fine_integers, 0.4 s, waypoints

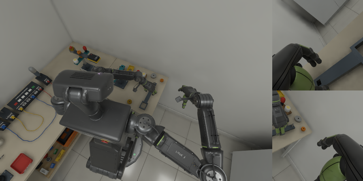R 301 -411 305, 0 0 -100, 97 26 0, 96, tips 15 -12 123, 23 106 124, 6 106 125, -10 40 66, -21 39 60. L 421 -196 55, 17 -3 -99, 20 98 0, 51, tips 15 -14 124, 23 -79 126, 6 -80 125, -10 -40 66, -22 -39 60. Base. Camera -96 -225 1017, 46 14 -88, 27 -96 -1
30056,-41093,30471,-19157,-24881,-65,9600,1507,-1228,12299,2326,10554,12429,614,10631,12533,-973,3988,6628,-2146,3904,5968,42140,-19605,5491,2946,29570,-271,5080,1539,-1356,12445,2349,-7905,12584,645,-7966,12516,-989,-3996,6609,-2151,-3876,5953,0,0,0

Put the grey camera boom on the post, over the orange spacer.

30054,-41112,30465,-19164,-24878,-59,9600,1492,-1201,12307,2312,10563,12425,594,10632,12533,-979,3991,6610,-2129,3905,5964,42526,-19815,2204,2952,29525,-158,3474,1546,-2109,12447,2348,-6838,12586,642,-7083,12514,-1004,-3998,6644,-2126,-3868,5955,-19,-4,1
